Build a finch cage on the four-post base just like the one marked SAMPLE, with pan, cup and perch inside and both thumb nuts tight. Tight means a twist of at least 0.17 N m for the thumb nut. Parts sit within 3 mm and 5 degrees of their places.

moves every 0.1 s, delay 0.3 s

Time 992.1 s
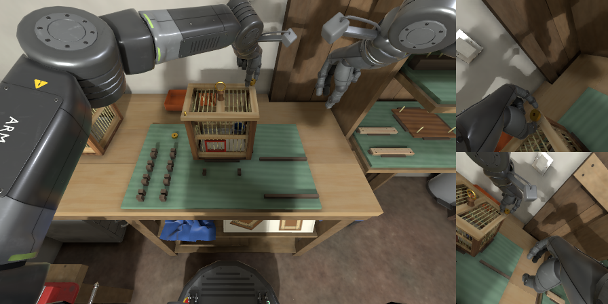C552 R557567343500600500500500600030t515524625i524569625m506569625r490540566l479539560e622527273 L519584389503600504474505404014t508473624i523433626m507456569r490458561l478460556e450532312 E500550

Lt501485497i502515497
Lt498487497
Lt497487497i502513497
Lt497486497i503514496
Lt497485497i504514496
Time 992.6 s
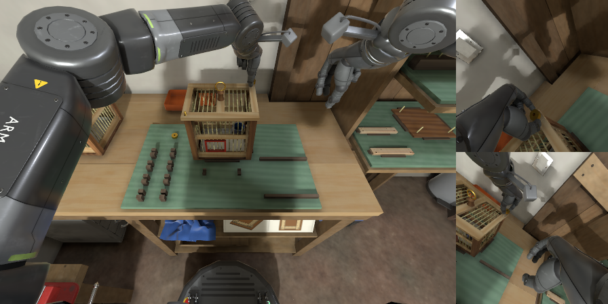C552 R557567343500600500500500600030t515524625i524569625m506569625r490540566l479539560e622527273 L519584389503600504474505404010t516471624i516437625m507456569r490458561l478460556e450532312 E500550

Lt497484496i505514495
Lt497483496i503515495
Lt499483497i501515496
Lt501483497i500515496
hold
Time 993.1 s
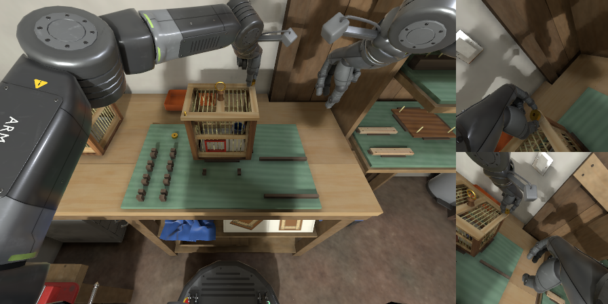C552 R557567343500600500500500600030t515524625i524569625m506569625r490540566l479539560e622527273 L519584389503600504474505404008t509470624i523439625m507456569r490458561l478460556e450532312 E500550

Lt497498500i504501500
Lt495501500i504498500
Lt497503500i503497500
Lt502506500i498494500
Lt510508500i491492500
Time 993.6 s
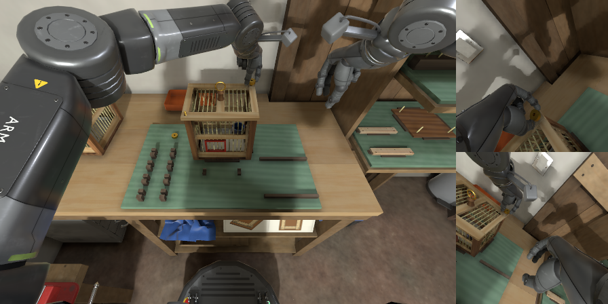C552 R557567343500600500500500600030t515524625i524569625m506569625r490540566l479539560e622527273 L519584389503600504474505404002t501466624i530442626m507456569r490458561l478460556e450532312 E500550

Lt515507500i486493500
Lt514504500i487497500
Lt508497499i493503499
Lt503490498i498511498
Lt501485497i502515497
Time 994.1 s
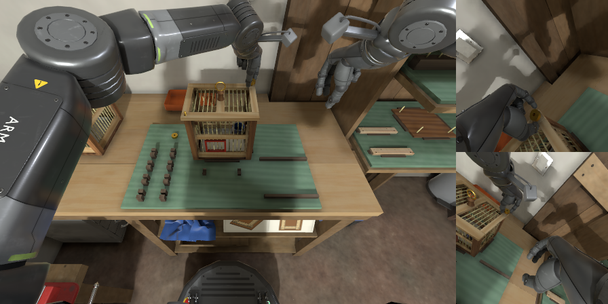C552 R557567343500600500500500600030t515524625i524569625m506569625r490540566l479539560e622527273 L519584389503600504474505404015t512474624i520433626m507456569r490458561l478460556e450532312 E500550

Lt497486497i502514497
hold
Li503513496
Lt497486496i504514495
Lt497485496i505514495
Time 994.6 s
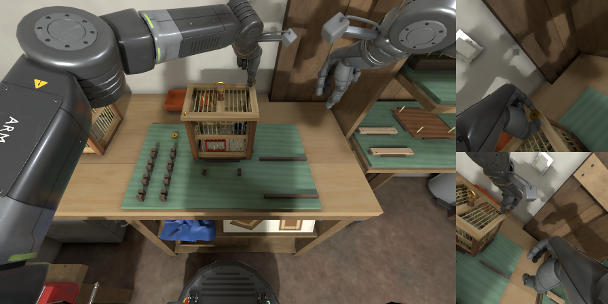C552 R557567343500600500500500600030t515524625i524569625m506569625r490540566l479539560e622527273 L519584389503600504474505404010t515471624i516437626m507456569r490458561l478460556e450532312 E500550

Lt498484497i504515496
Lt499483497i503515496
Lt501483498i501515496
Lt502483497i499515495
Lt497497500i502502500
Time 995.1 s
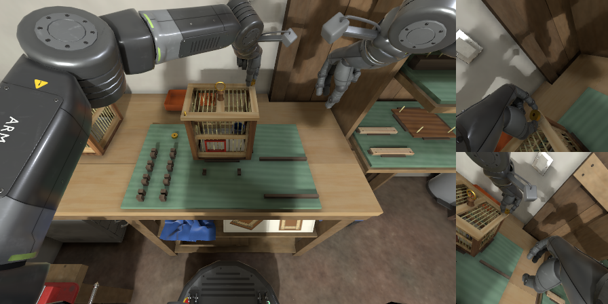C552 R557567343500600500500500600030t515524625i524569625m506569625r490540566l479539560e622527273 L519584389503600504474505404007t508469624i523439626m507456569r490458561l478460556e450532312 E500550

Lt496500500i503499500
Lt496502500i504497500
Lt500504500i501495500
Lt507507500i494493500
Lt513508500i486492500
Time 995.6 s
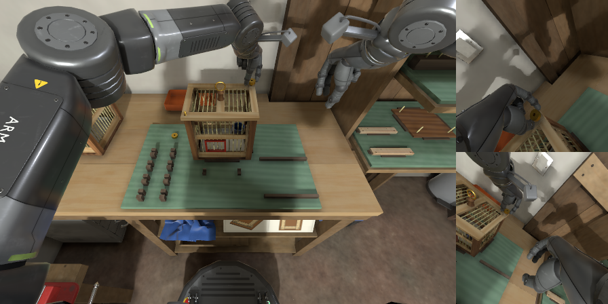C552 R557567343500600500500500600030t515524625i524569625m506569625r490540566l479539560e622527273 L519584389502600504474505404003t500466624i530442626m507456569r490458561l478460556e450532312 E500550

Lt515506500i485495500
Lt510501499i490500499
Lt505493498i497508498
Lt502486497i501514497
Lt501485497i502515497
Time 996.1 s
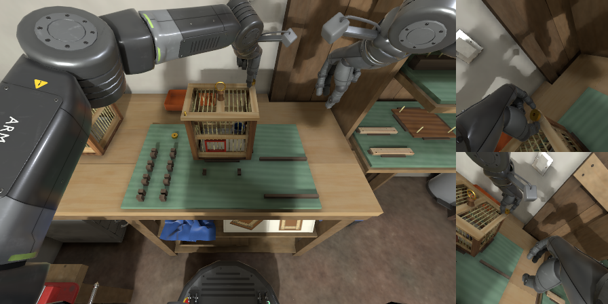C552 R557567343500600500500500600030t515524625i524569625m506569625r490540566l479539560e622527273 L519584389503600504474505404016t514475624i517432626m507456569r490458561l478460556e450532312 E500550

Lt497487497
Lt497487497i503513496
Lt496486497i504514496
Lt497485496i505514495
Lt497484496i504514495
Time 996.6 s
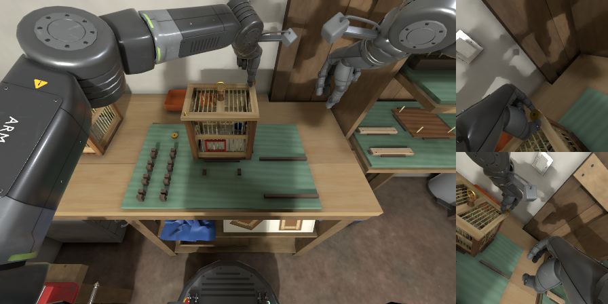C552 R557567343500600500500500600030t515524625i524569625m506569625r490540566l479539560e622527273 L519584389503600504474505404010t515471624i515437625m507456569r490458561l478460556e450532312 E500550

Lt498483497i503515496
Lt500483497i502515496
Lt502483497i500515496
hold
Lt497499500i503500500
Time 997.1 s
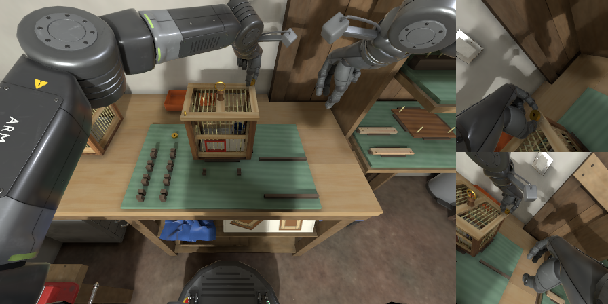C552 R557567343500600500500500600030t515524625i524569625m506569625r490540566l479539560e622527273 L519584389503600504474505404005t505468624i525440626m507456569r490458561l478460556e450532312 E500550

Lt495502500i505498500
Lt497503500i503496500
Lt503506500i497494500
Lt511508500i489492500
Lt515507500i485494500
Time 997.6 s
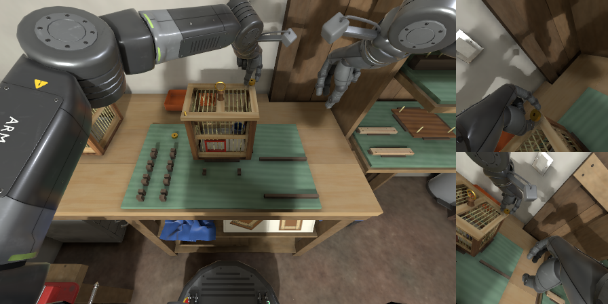C552 R557567343500600500500500600030t515524625i524569625m506569625r490540566l479539560e622527273 L519584389502600504474505404004t500467624i531441626m507456569r490458561l478460556e450532312 E500550

Lt513503500i488498500
Lt507496499i494505499
Lt503488498i500512498
Lt501485497i502515497
Lt498487497i503514496
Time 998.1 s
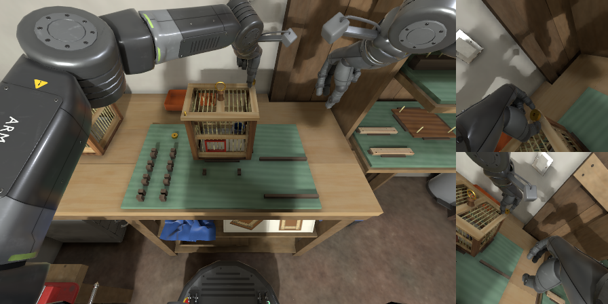C552 R557567343500600500500500600030t515524625i524569625m506569625r490540566l479539560e622527273 L519584389503600504474505404014t516474624i515434625m507456569r490458561l478460556e450532312 E500550

Lt497487497
Lt497486496
Lt497485496i503514495
Lt497484496i504514495
Lt498483497i505515496
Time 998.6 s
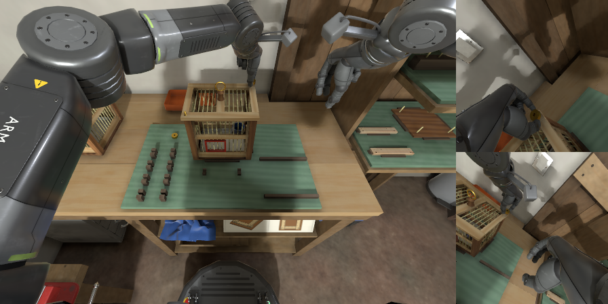C552 R557567343500600500500500600030t515524625i524569625m506569625r490540566l479539560e622527273 L519584389503600504474505404010t514471624i517437625m507456569r490458561l478460556e450532312 E500550

Lt499483497
Lt501483497i501515496
Lt503484497i498515495
Lt497498500i503502500
Lt496501500i505498500
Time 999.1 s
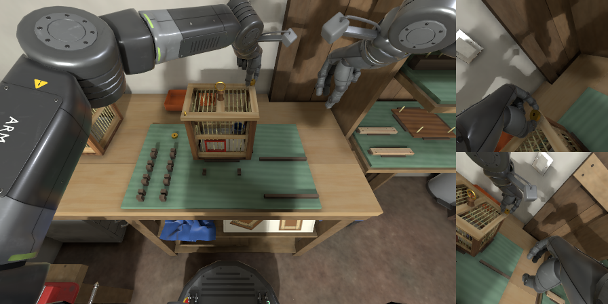C552 R557567343500600500500500600030t515524625i524569625m506569625r490540566l479539560e622527273 L519584389503600504474505404005t505467624i525440626m507456569r490458561l478460556e450532312 E500550

Lt496502500
Lt501505500i499495500
Lt508508500i492493500
Lt514508500i486492500
Lt515505500i487495500
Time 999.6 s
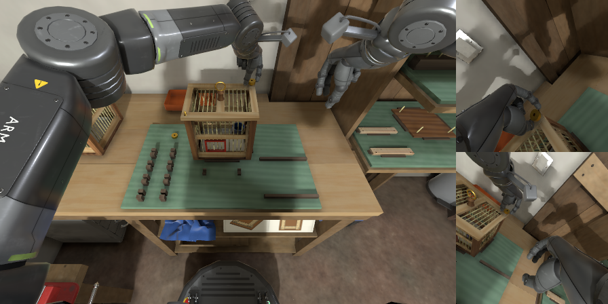C552 R557567343500600500500500600030t515524625i524569625m506569625r490540566l479539560e622527273 L519584389502600504474505404004t499467624i532440626m507456569r490458561l478460556e450532312 E500550

Lt510499499i492502499
Lt504491498i497510498
Lt501485497i501515497
Lt497486497i502514497
hold
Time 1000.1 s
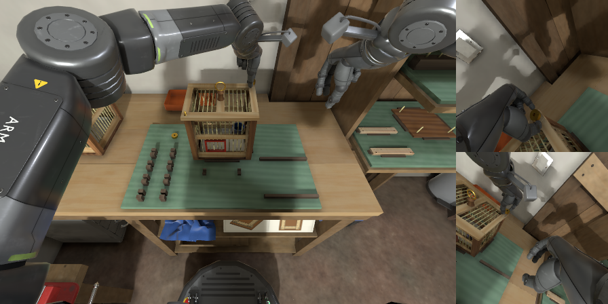C552 R557567343500600500500500600030t515524625i524569625m506569625r490540566l479539560e622527273 L519584389503600504474505404014t517474623i516434625m507456569r490458561l478460556e450532312 E500550

Lt497487497i503514496
Lt497486497i504514496
Lt497485496i504514495
Lt497484496i504515495
Lt499483497i504515496
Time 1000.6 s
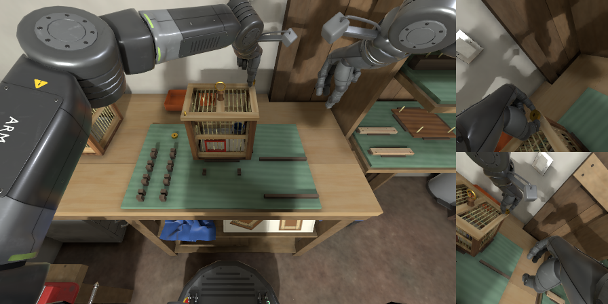C552 R557567343500600500500500600030t515524625i524569625m506569625r490540566l479539560e622527273 L519584389503600504474505404010t514471624i516437626m507456569r490458561l478460556e450532312 E500550

Li502515496
Lt502483498i499515496
L499500499t497497500i503502500
Lt496500500i504500500
Lt495501499i504498499
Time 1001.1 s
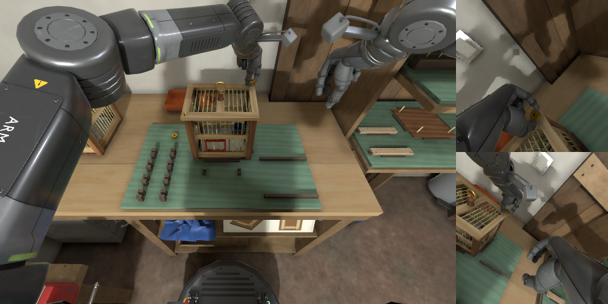C552 R557567343500600500500500600030t515524625i524569625m506569625r490540566l479539560e622527273 L519584389503600504474505404004t505467624i527441626m507456569r490458561l478460556e450532312 E500550

Lt498503500i501496500
Lt505507500i495493500
Lt513508500i489492500
Lt516507500i486494500
Lt512502500i490499500
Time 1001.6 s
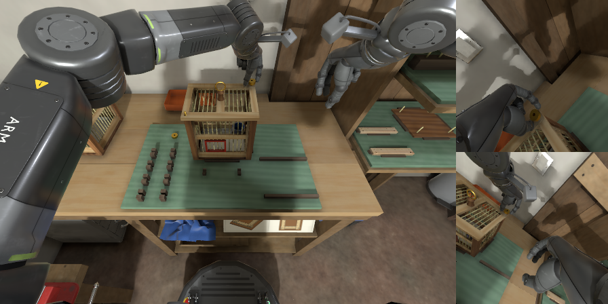C552 R557567343500600500500500600030t515524625i524569625m506569625r490540566l479539560e622527273 L519585389502600504474505404006t499468624i531439626m507456569r490458561l478460556e450532312 E500550

Lt505494499i495507499
Lt502487497i500514497
Lt501485496i502515496
Lt497487497i502514496
Lt497487497i503513496
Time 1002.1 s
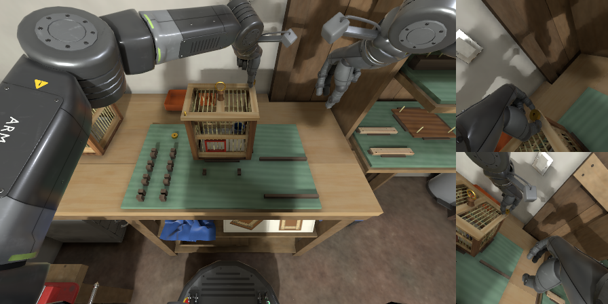C552 R557567343500600500500500600030t515524625i524569625m506569625r490540566l479539560e622527273 L519584389503600504474505404011t517472624i515436625m507456569r490458561l478460556e450532312 E500550

Lt496486497i503514496
Lt497485497i504514496
Lt497484497i504515496
Lt498483497i504515496
Lt500483497i502515496
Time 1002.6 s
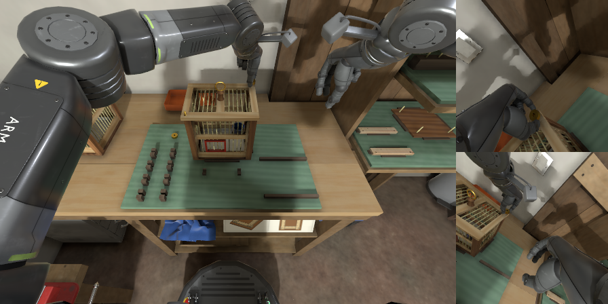C552 R557567343500600500500500600030t515524625i524569625m506569625r490540566l479539560e622527273 L519584389503600504474505404010t512471624i518437625m507456569r490458561l478460556e450532312 E500550

Lt502483497i500515496
Li498515495
Lt497498500i504501500
Lt496501500i505498500
Lt496502500i503496500
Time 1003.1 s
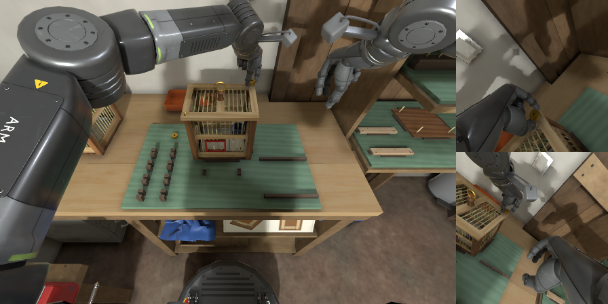C552 R557567343500600500500500600030t515524625i524569625m506569625r490540566l479539560e622527273 L519584389503600504474505404003t504466624i527442626m507456569r490458561l478460556e450532312 E500550

Lt502505500i498494500
Lt510508500i491492500
Lt515508500i486493500
Lt513504499i487497499
Lt508498499i493503499
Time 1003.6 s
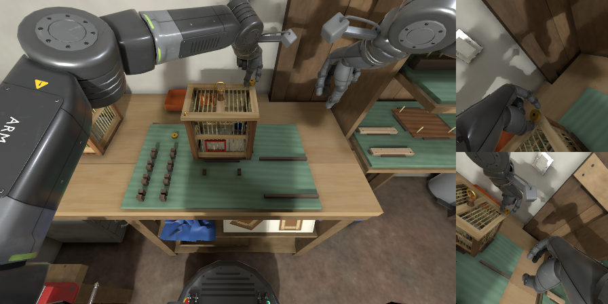C552 R557567343500600500500500600030t515524625i524569625m506569625r490540566l479539560e622527273 L519585389502600504474505404008t501469624i529437626m507456569r490458561l478460556e450532312 E500550

Lt504490498i499511498
Lt501485497i501515497
Lt498486497i502514497
Lt497487497
Lt497486497i504514496
